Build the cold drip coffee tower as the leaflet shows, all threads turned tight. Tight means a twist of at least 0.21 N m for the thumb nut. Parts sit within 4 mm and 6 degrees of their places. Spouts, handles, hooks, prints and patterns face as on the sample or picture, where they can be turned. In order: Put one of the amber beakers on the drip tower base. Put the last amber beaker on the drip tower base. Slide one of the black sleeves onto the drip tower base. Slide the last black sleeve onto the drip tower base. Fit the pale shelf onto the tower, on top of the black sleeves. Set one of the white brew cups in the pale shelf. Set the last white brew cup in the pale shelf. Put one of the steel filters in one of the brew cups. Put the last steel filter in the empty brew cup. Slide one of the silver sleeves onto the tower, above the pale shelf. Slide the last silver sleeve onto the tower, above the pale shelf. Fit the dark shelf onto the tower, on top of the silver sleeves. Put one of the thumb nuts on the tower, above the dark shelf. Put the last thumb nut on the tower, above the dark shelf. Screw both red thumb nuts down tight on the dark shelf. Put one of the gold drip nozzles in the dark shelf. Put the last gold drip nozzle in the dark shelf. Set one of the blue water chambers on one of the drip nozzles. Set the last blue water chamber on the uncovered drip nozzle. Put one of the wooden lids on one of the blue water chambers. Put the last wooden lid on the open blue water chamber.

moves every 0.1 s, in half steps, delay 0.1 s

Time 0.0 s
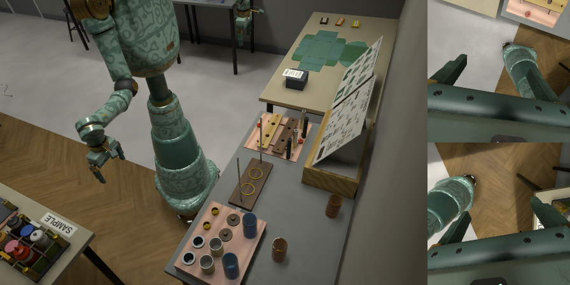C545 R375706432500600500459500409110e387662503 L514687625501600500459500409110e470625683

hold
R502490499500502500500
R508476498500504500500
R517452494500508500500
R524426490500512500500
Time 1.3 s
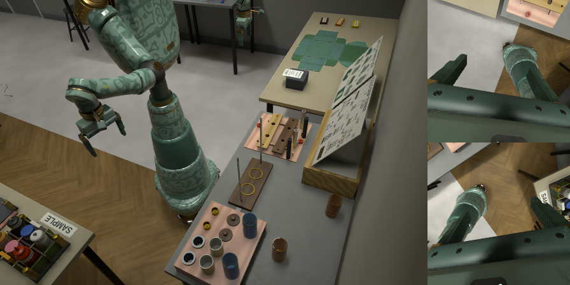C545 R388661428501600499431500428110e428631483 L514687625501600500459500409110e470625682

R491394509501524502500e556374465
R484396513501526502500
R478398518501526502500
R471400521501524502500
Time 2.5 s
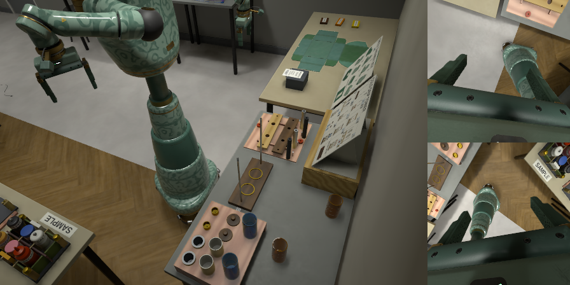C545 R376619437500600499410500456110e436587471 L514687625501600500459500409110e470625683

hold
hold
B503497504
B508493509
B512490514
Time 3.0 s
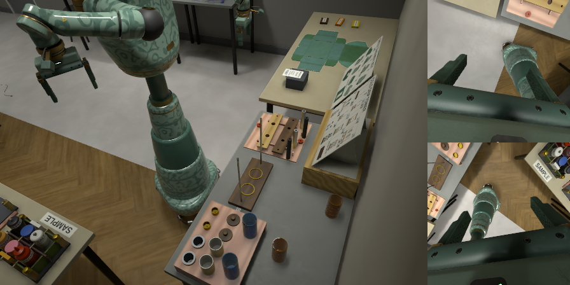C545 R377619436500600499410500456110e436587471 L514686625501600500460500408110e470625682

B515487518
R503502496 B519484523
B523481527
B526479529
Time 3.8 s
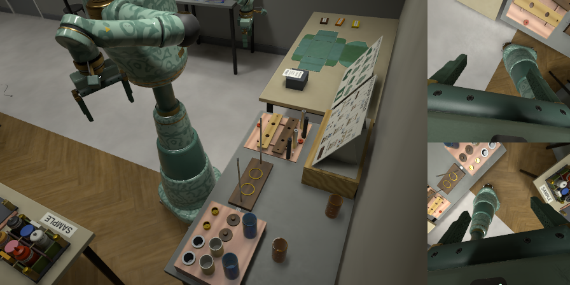C545 R413619412500600499419500442110e464587457 L518686621501600500475500403110e465625671

B530475535
B529476534
B528477532
B525479530
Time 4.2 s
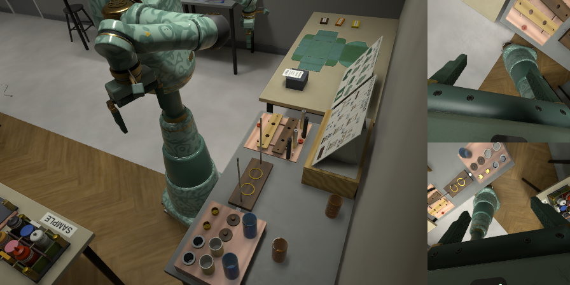C545 R442619398500600500426500433110e489587449 L521687618501600500487500401110e462625661

B522481527
B519484523
B516487518
B512490513
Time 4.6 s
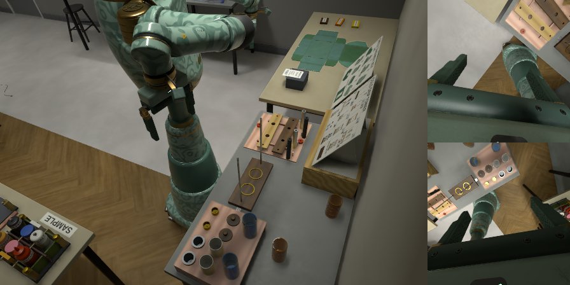C545 R460619392500600500431500427110e503587446 L523687617500600500494500400110e461625655

B507494508
B503497504
hold
hold
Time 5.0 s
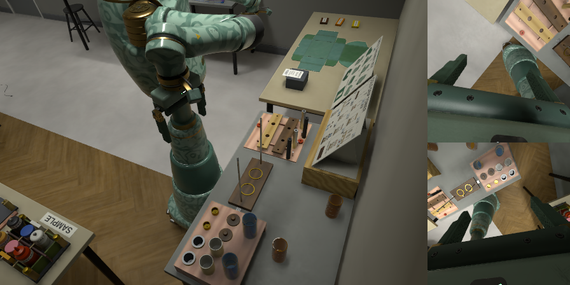C545 R464619391500600500432500426110e507587445 L523687617500600500495500400110e461625654

hold
hold
hold
hold
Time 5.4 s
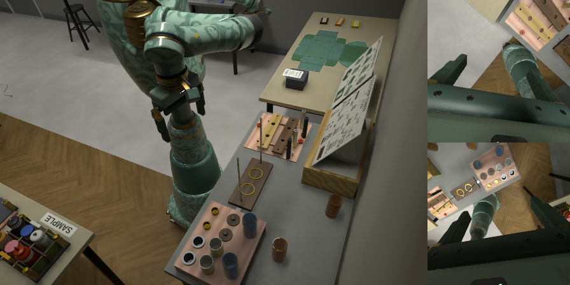C545 R464619391500600499432500426110e506587445 L523687617501600500495500400110e461625654

hold
hold
R500502500 L500502500
R500510500e500510500 L500508500e502504504
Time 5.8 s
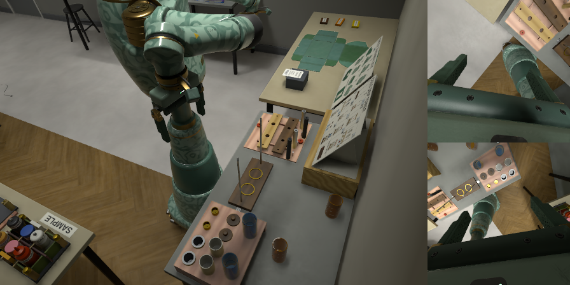C545 R464619391500600499432500426110e506587445 L523687617501600500495500400110e461625654

R500516500e500518500 L500516500e504508504
R500522500e500524500 L500522500e504514504
R498528501e500530500 L500528500e504520504
R498536501e500536500 L498536501e502530504
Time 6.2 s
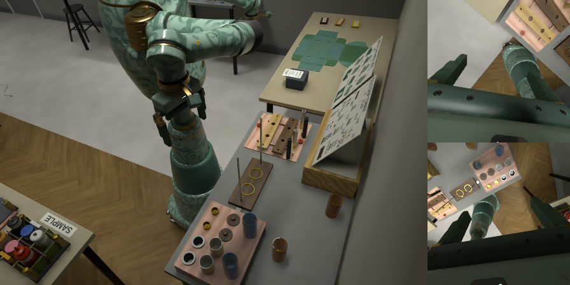C545 R464623391500600499432500426110e507591445 L523691617501600500495500400110e462627655

R499542498e500542500 L498542501e502534504
R500548500e500548500 L500548500e503538501
R500550500e500550500 L500550500e503540501
R500546500e500548500 L499546498e503540501
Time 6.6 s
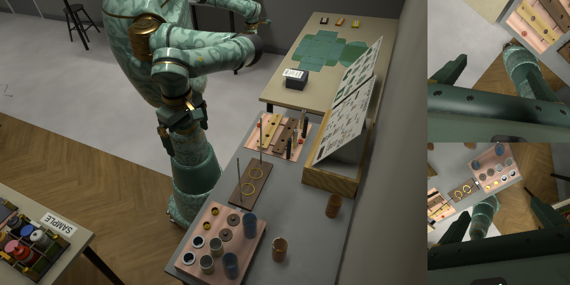C545 R464635391500600500432500426110e507603445 L523703617500600500495500400110e462637655

R498544501e502544499 L500544500e503538501
R498538501e502538499 L498538501e501536502
R500536500e502538499 L498536501e502534504
R499538498e501540497 L500538500e504536503
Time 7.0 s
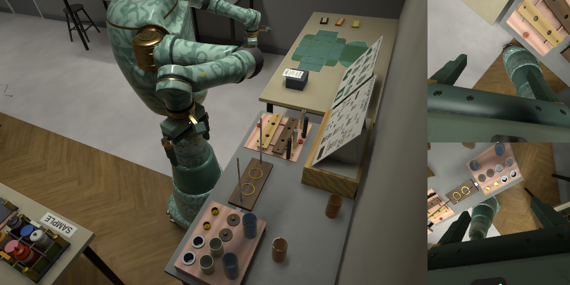C545 R464643391500600499432500426110e507610445 L523711617500600500495500400110e463643655

R499542498e501542497 L500542500e503538501
R500540500e502540499 L500540500e501538502
R500540500e502542499 L498540501e501538502
R500540500e502540499 L498540501e503538501
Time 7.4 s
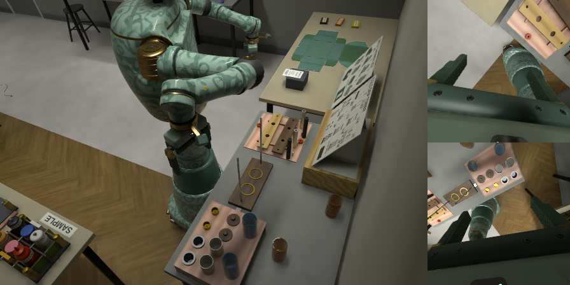C545 R464653391500600499432500426110e507622444 L523721617501600500495500400110e463653656

R500538500e502538499 L500538500e503536501
R500536500e504538498 L500536500e503534501
R498538501e504538498 L499538498e504534503
R498538501e504538498 L500538500e504536503
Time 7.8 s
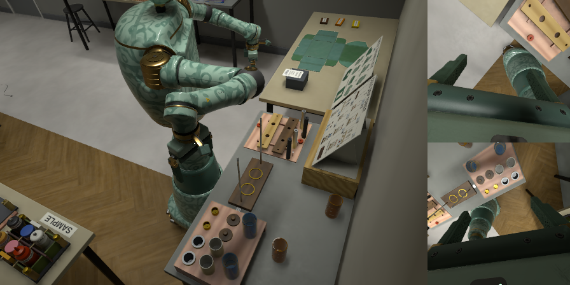C545 R464662391500600499432500426110e508630444 L523730617500600500495500400110e464661656

R500538500e504538498 L500538500e504538503
R500540500e504542498 L500540500e504538503
R499544498e503544496 L498544501e503540501
R499542498e503542496 L498542501e503538501
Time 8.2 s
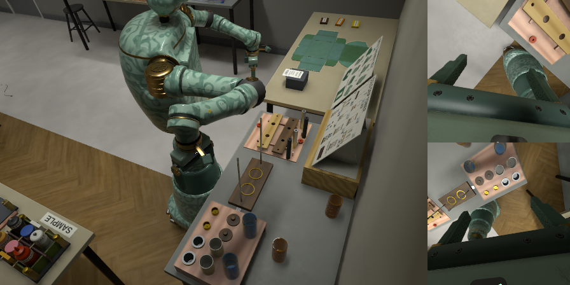C545 R464670391500600499432500426110e509637444 L523737617501600500495500400110e464667657

R498538501e505538497 L498538501e504536503
R498538501e505540497 L500540500e504538503
R500538500e505540497 L500540500e504538503
R500540500e505540497 L500540500e504536503
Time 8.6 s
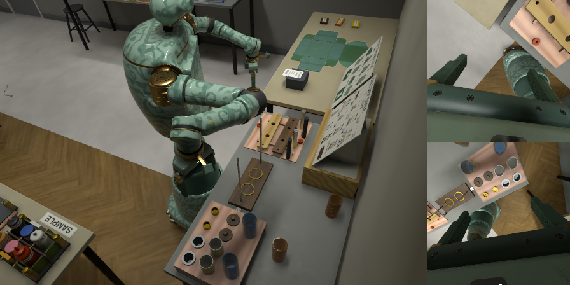C545 R464679391500600499432500426110e509646443 L523747617500600500495500400110e465676657

R500538500e505538497 L499536498e504534503
R500538500e505538497 L499536498e504534503
R498538501e506538495 L498538501e504534503
R498538501e506538495 L498538501e504534504
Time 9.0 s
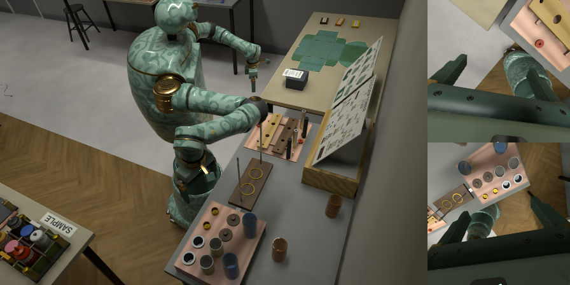C545 R464688391500600499432500426110e511654442 L523755617500600500495500400110e465684658

R500538500e506540495 L500540500e506536504
R499542498e506542495 L500542500e505538502
R499540498e506540495 L500540500e505536502
R500536500e506534495 L500534500e504532504
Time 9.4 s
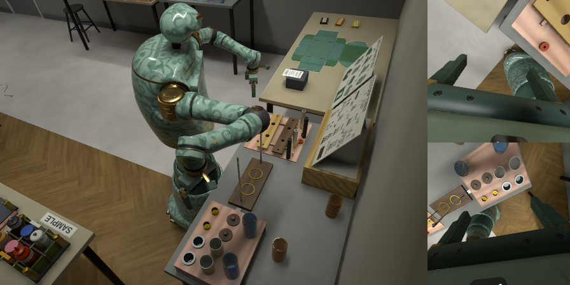C545 R464698391500600499432500426110e512665440 L523765617500600500495500400110e466693659

R498538501e508536494 L500536500e504534504
R498538501e508538494 L498540501e504534504
R500534500e508534494 L500534500e504532504
R500526500e507528492 L500526500e505526506
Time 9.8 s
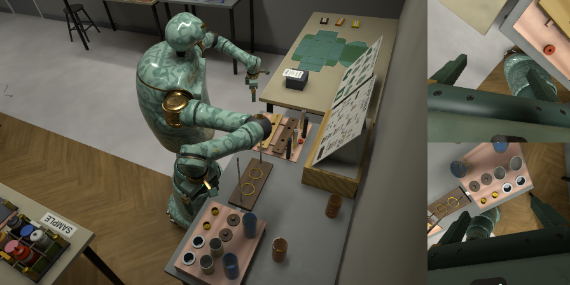C545 R464705391500600499432500426110e514671439 L523773617501600500495500400110e467699660

R497520499e505520493 L498520501e504520504
R497514499e503512496 L498514501e504512503
hold
hold
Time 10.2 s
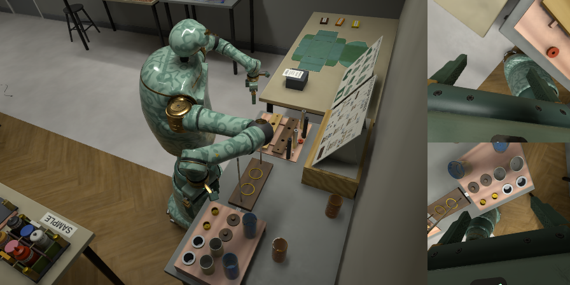C545 R464709391500600499432500426110e515676437 L523776617501600500495500400110e468703661

hold
hold
R500488500500500500472
R498472501
R498450501
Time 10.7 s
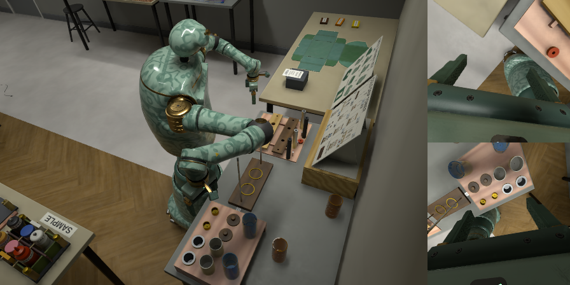C545 R464706391500600499432500426082e515673438 L523777617501600500495500400110e468703661

R500436500
R500446500
R498464501
R487472500498500505500
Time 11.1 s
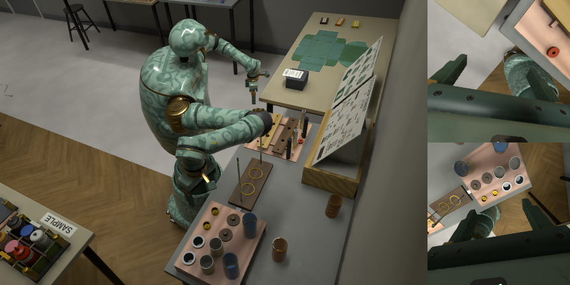C545 R464695391500600499432500426082e514664438 L523777617501600500495500400110e468703661

R473474500496500511500
R460466505496500515500
R446454509496500522500
R435438517496500529500
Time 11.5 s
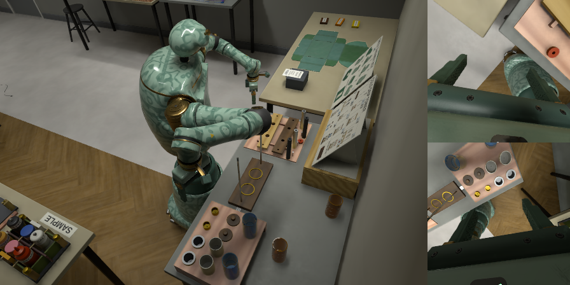C545 R457688392491600497433492426082e513661437 L523777617501600500495500400110e468703661

R428426525496502533500
R428420536497504535500
R435418544498504537500
R444416553501506538500
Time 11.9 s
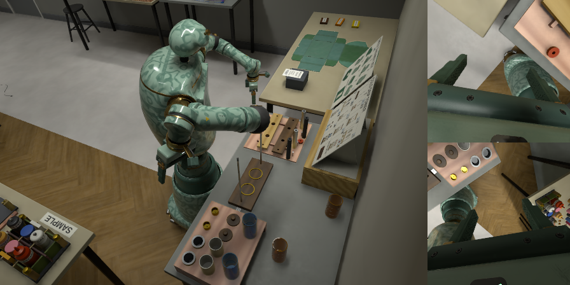C545 R442672398467594495436474428082e511658436 L523777617501600500495500400110e468703661

R452416560505510536500
R461418569506512535500
R469422576506514535500
R483424582507516532500
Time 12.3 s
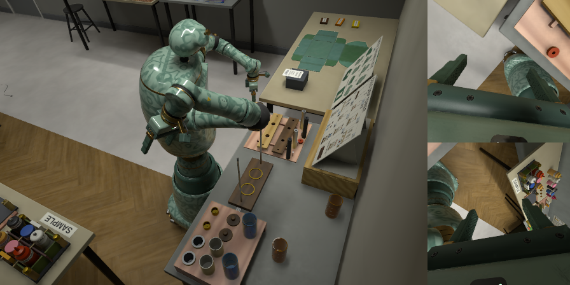C545 R431652414441581501440457432082e512656437 L523777617501600500495500400110e468703661

R495428588509518531500
R508434592510520529500
R518440594509522527500
R530448595510524524500
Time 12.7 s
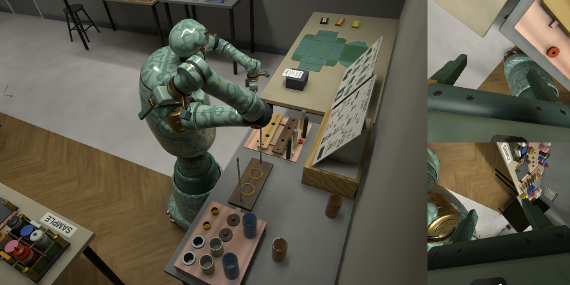C545 R432638432428568513441449437082e513657441 L523777617501600500495500400110e468703661

R541456596512526523500
R552468595510526520500
R562478592509528518500
R568488587508530516500
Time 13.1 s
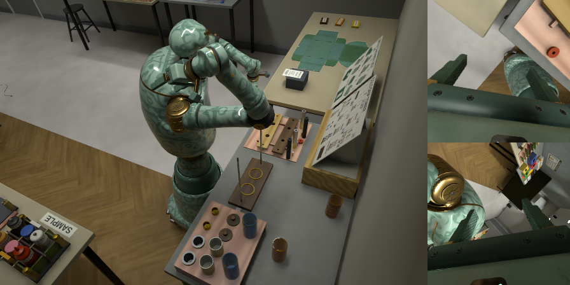C545 R442630453422554531439444445082e516663445 L523777617501600500495500400110e468703661

R574498581506530513500
R581510576504528509500e508552512
R584522570502528508500e504556509
R585534563501528506500
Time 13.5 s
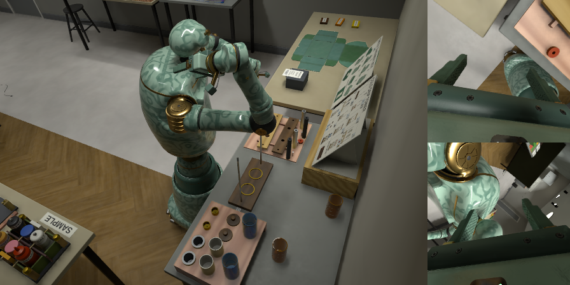C545 R458630470426546549434439456082e519674448 L523777617501600500495500400110e468703661

R586542555499526503500
R584552547497524499500
R583562541495524498500
R580570534493522499500
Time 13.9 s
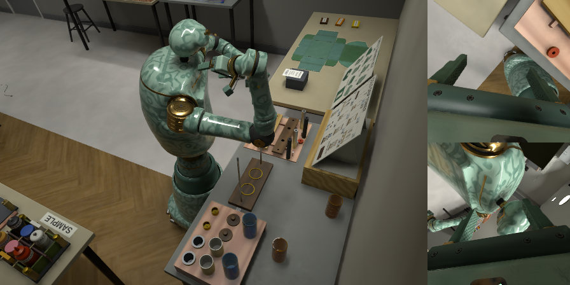C545 R477640482435545561428437469082e517687446 L523777617501600500495500400110e468703661

R575578525492520497500
R570584519490518494500
R563590513487514493500
R557594507487512493500e459534449
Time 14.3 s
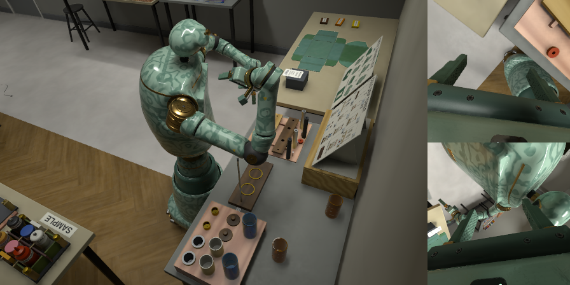C545 R493658488444550566424437484082e510698435 L523777617501600500495500400110e468703661

R552598501486510494500e458530452
R543602496485506492500e457522450
R534604492484502490500e456516453
R528606488484500490500
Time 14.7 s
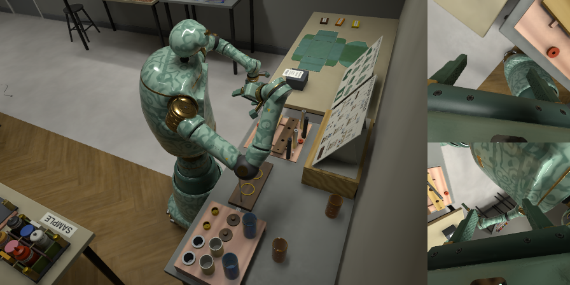C545 R505683488451561563420440495082e499705421 L523777617501600500495500400110e468703661

R520606486483496488500
R510608484480490487500
R502608481480486487500
R493604481482480487500e474502479
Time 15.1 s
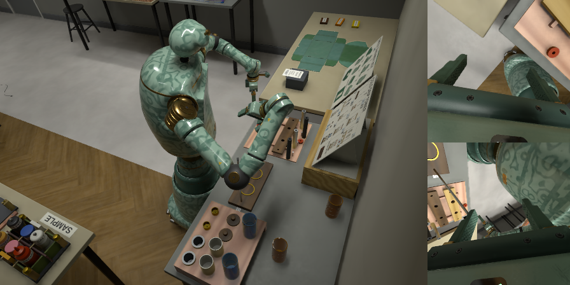C545 R508707484453572550415447497082e490706414 L523777617501600500495500400110e468703661

R487596482484474486500e482502487
R482582487486470485500e492498493
R480566492488468486500
R480554496489468487500 L500498500
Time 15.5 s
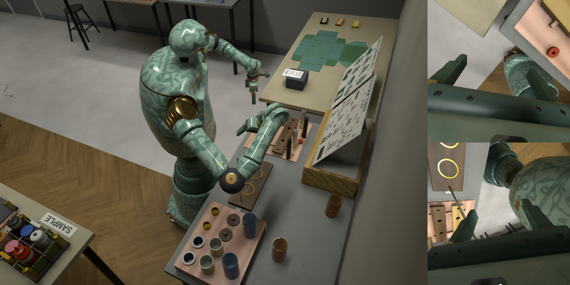C545 R505724481452581534413454485082e488706412 L523777617500600500495500400110e468703661

R479546499491466487500
R483542497491466487500
R492544493490466485500
R500548491492468484500
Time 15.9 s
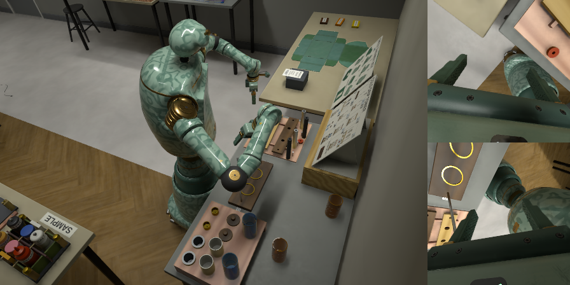C545 R501736480454588513415462463082e490704413 L523776617501600500495500400110e468703661

R510550488491470482500
R523552484488472481500
R535556480487474479500
R551560477486476476500
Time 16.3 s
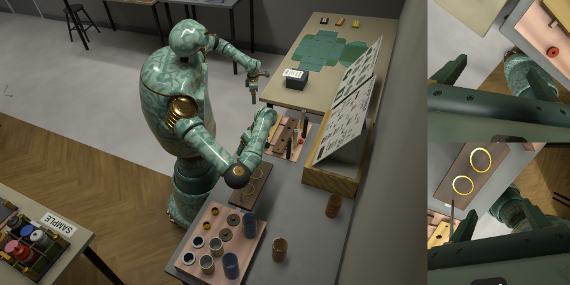C545 R506748477466594496421469447082e493702414 L523777617501600500495500400110e468703661

R563560475485478474500
R577558470486482471500
R586554466485486470500e518480509
R593550462484490468500e523470511
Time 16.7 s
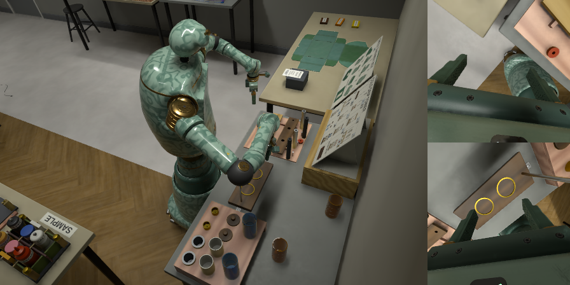C545 R522762470487597481424478439082e497700417 L523777617501600500495500400110e468703661

R599544461483492466500e524468513
R600538459484494468500e526468516
R603530455484496468500e525470519
R601524452483496466500e524472521
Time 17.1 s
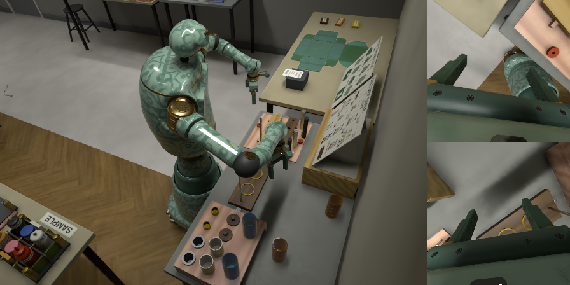C545 R544770461511594469423488437082e502694420 L523777617501600500495500400110e468703661

R600520450483494466500e526474525
R597514449482492469500e524482526
R596508450480492470500e520492526
R592500452480490470500e513504522
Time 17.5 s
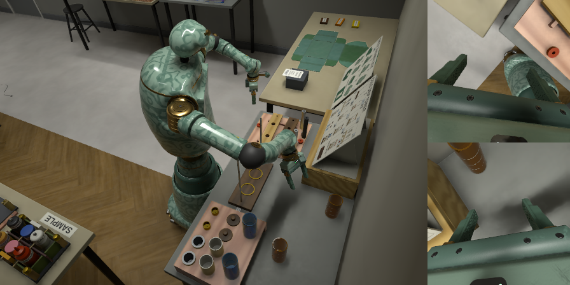C545 R566774450534584457425496434082e508690426 L523777617501600500495500400110e468703661

R581496457481488471500e509510518
R547496474488492481500
hold
hold
